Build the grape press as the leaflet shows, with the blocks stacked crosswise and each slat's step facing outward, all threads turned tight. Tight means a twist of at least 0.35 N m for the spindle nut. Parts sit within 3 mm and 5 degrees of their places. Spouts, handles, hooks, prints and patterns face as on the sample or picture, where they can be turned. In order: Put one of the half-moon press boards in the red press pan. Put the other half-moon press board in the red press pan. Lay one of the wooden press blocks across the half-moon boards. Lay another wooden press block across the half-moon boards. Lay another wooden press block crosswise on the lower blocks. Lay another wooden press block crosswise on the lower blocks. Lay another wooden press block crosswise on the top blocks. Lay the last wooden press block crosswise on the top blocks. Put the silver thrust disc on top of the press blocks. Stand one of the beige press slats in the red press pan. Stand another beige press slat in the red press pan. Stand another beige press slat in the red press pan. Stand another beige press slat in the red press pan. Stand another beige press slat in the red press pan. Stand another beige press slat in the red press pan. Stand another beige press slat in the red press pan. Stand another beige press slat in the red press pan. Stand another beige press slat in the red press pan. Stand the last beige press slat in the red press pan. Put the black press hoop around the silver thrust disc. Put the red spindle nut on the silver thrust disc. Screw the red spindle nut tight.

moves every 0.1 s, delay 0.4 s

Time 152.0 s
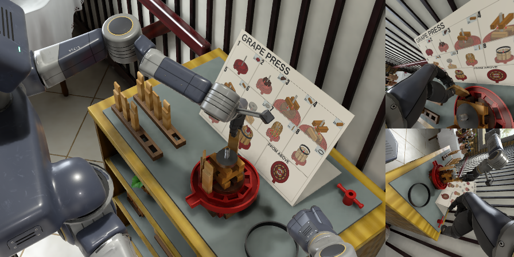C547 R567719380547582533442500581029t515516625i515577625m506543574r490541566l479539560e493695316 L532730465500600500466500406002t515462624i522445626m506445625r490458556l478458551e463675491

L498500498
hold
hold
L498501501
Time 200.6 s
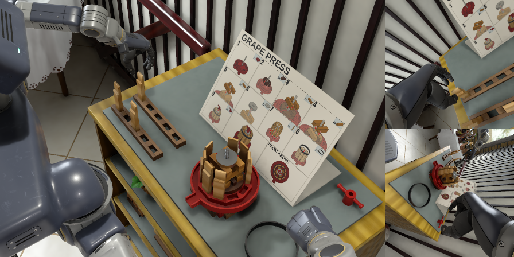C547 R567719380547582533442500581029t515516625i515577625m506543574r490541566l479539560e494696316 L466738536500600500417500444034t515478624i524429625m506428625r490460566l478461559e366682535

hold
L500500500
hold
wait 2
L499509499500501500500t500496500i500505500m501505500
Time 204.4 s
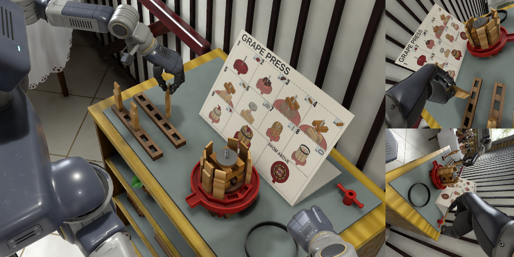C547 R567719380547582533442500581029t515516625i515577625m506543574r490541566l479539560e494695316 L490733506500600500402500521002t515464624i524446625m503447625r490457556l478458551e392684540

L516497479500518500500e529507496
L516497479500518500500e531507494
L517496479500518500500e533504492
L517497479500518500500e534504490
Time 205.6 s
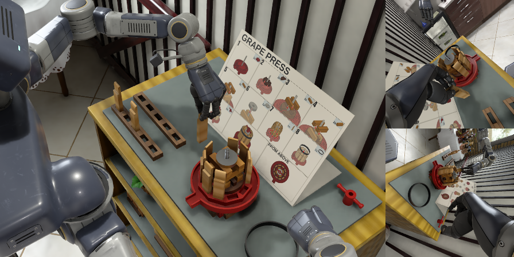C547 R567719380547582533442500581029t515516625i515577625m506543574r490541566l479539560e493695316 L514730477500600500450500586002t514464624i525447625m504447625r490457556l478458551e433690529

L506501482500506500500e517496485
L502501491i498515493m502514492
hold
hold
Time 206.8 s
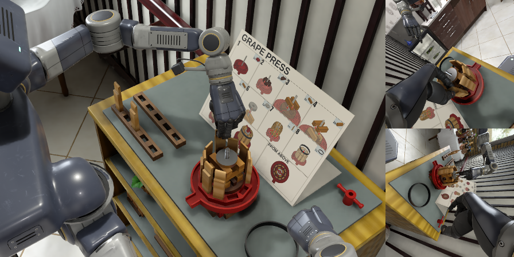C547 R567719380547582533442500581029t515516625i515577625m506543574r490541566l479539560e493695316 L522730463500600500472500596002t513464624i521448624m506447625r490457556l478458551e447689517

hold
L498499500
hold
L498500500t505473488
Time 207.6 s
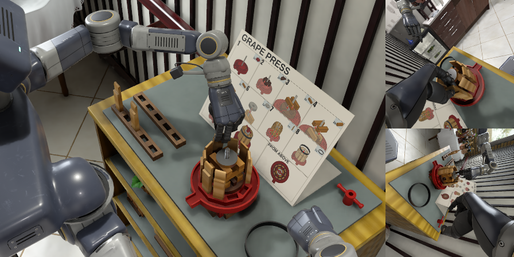C547 R567719380547582533442500581029t515516625i515577625m506543574r490541566l479539560e493695316 L522731462501600500469500595001t514463624i525448624m509445626r490457556l478458551e447690517

L498504500t506473488i495514493m496515492
hold
hold
hold
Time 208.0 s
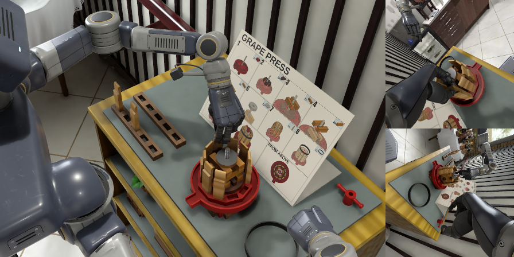C547 R567719380547582533442500581029t515516625i515577625m506543574r490541566l479539560e493695316 L522733462501600500469500595001t514463624i525448624m509445626r490457556l478458551e447691517

L499499501
L499496501
L499496500t507473487m497516491
L498496500
hold
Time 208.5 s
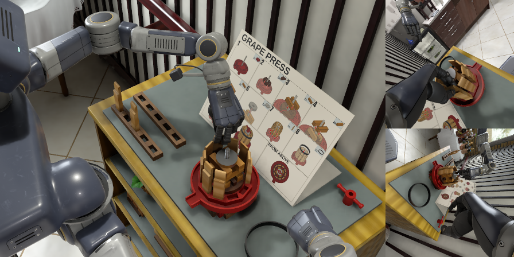C547 R567719380547582533442500581029t515516625i515577625m506543574r490541566l479539560e493695316 L522733462501600500469500595001t514463624i526448624m508445626r490457556l478458551e447691517

Li494515493m504514491
hold
Lt503470487i492515492m503513492
L499499500i491515492m501512493
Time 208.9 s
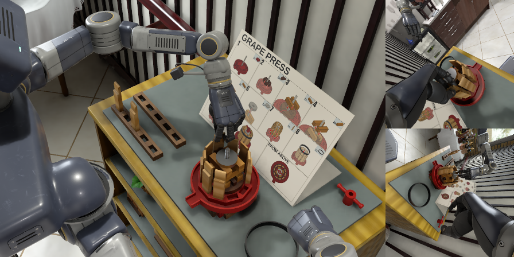C547 R567719380547582533442500581029t515516625i515577625m506543574r490541566l479539560e493695316 L522732462500600500470500595002t517465624i526448624m501448624r490457556l478458551e447691517

L500498500501501498500
L500497499503502496500i494515493m501511494
hold
L499499500t502470486m498509495
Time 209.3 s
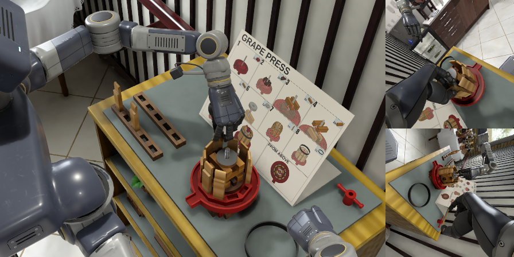C547 R567719380547582533442500581029t515516625i515577625m506543574r490541566l479539560e493695316 L522732462500600500469500595002t518465624i527449624m504448624r490457556l478458551e447691517

Li497514493m497506497
Lm498507496
Lt502471487m499510494
hold
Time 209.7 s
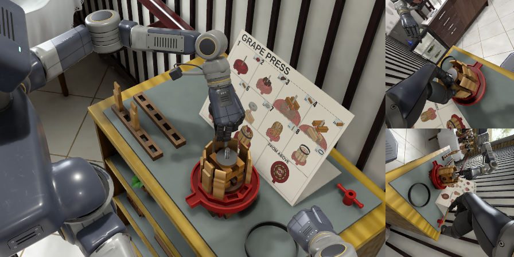C547 R567719380547582533442500581029t515516625i515577625m506543574r490541566l479539560e493695316 L523731462504600503471498596002t518464624i522447625m509449624r490457556l478458551e447690517

Lt501473488
L497499501
hold
Lt500473488m501511494
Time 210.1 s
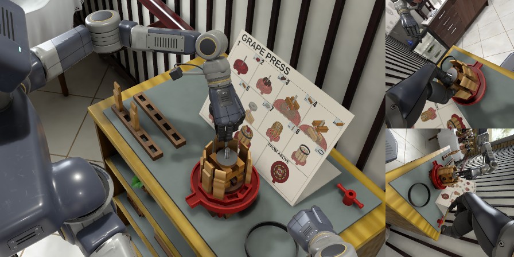C547 R567719380547582533442500581029t515516625i515577625m506543574r490541566l479539560e493695316 L523731462504600503471498596001t518463624i521445625m505448624r490457556l478458551e447690517

hold
Lt499473488m500510495
L499500500m498507496
L499501499
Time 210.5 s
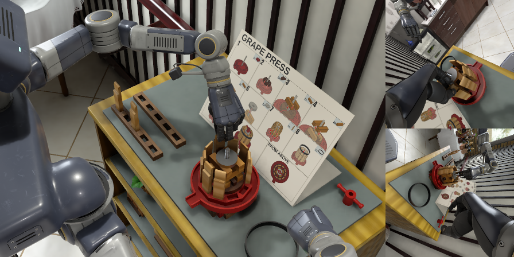C547 R567719380547582533442500581029t515516625i515577625m506543574r490541566l479539560e493695316 L523731462504600503471498596001t517463624i521445625m505448624r490457556l478458551e447690518

hold
L498501499m498509495
L498502500
L498503500
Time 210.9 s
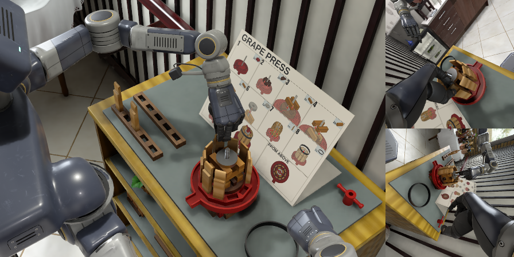C547 R567719380547582533442500581029t515516625i515577625m506543574r490541566l479539560e493695316 L523731462504600503471498596002t517463624i521445625m507448624r490457556l478458551e447690517

L498503501t499473487m500511494
L498503500
L499503500
Lt499473488i499515494m498510496
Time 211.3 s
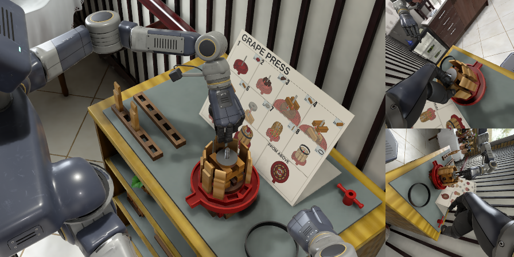C547 R567719380547582533442500581029t515516625i515577625m506543574r490541566l479539560e493695316 L523732462504600503471498596002t516463624i521445625m506447624r490457556l478458551e447691517

hold
hold
L498500501
L498497501
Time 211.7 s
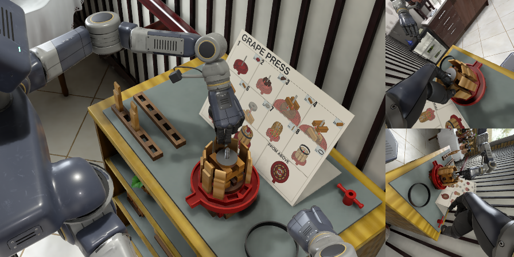C547 R567719380547582533442500581029t515516625i515577625m506543574r490541566l479539560e493695316 L523733462504600503471499596002t516463624i521446625m508447624r490457556l478458551e447691517

L498496501
Lt499473488i499514494m498511494
L498497500
hold
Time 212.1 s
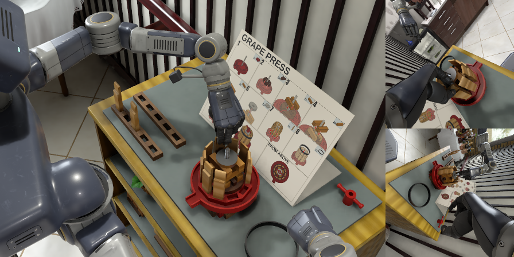C547 R567719380547582533442500581029t515516625i515577625m506543574r490541566l479539560e494695316 L523733462504600503471498596002t516463624i521446625m508447625r490457556l478458551e447691517

L499499500
Li498513494m497513493
hold
hold
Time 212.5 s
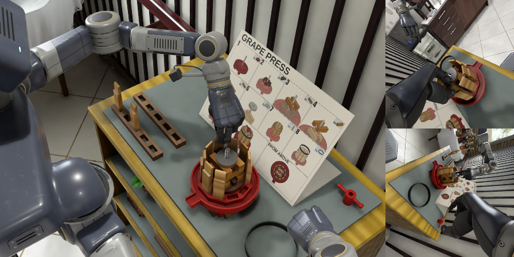C547 R567719380547582533442500581029t515516625i515577625m506543574r490541566l479539560e493695316 L523732462504600503471498596002t515463624i523447625m508446626r490457556l478458551e447691517

L498498502496500502500i497512495m499515492
L499497503492500504500e501503498
L499498503494500503500m502516491
hold
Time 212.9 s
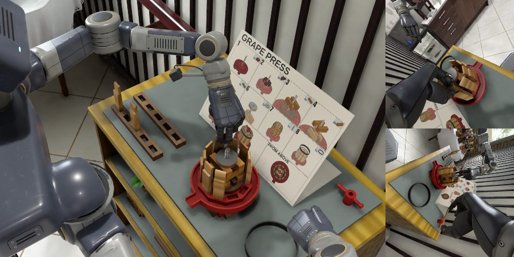C547 R567719380547582533442500581029t515516625i515577625m506543574r490541566l479539560e493695316 L523732462504600503471498596002t514463624i524447625m505445626r490457556l478458551e447691517

hold
hold
L498499499
L499500499
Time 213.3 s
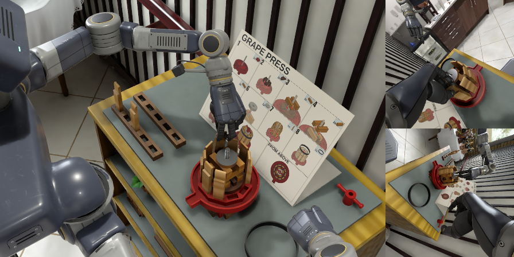C547 R567719380547582533442500581029t515516625i515577625m506543574r490541566l479539560e493695316 L523731463500600495471504596002t513464624i524447625m502447625r490457556l478458551e447692517

L499501499
hold
L498502500
L498503500t502472488i497513494
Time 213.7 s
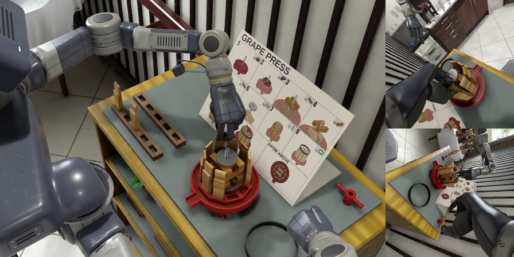C547 R567719380547582533442500581029t515516625i515577625m506543574r490541566l479539560e493695316 L523731462500600495471504596002t513464624i524447625m503447625r490457556l478458551e447692517

L498504500
L498503500
L498503501
hold
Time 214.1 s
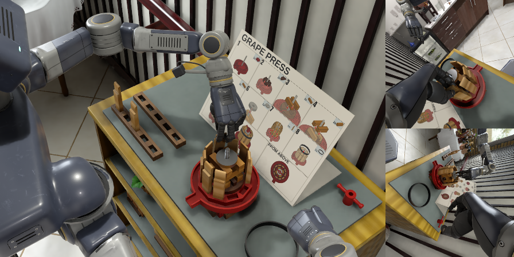C547 R567719380547582533442500581029t515516625i515577625m506543574r490541566l479539560e493695316 L523732462500600495471504596002t513464624i524447625m503447625r490457556l478458551e447692517

hold
L499500501
L499497501
L498496501
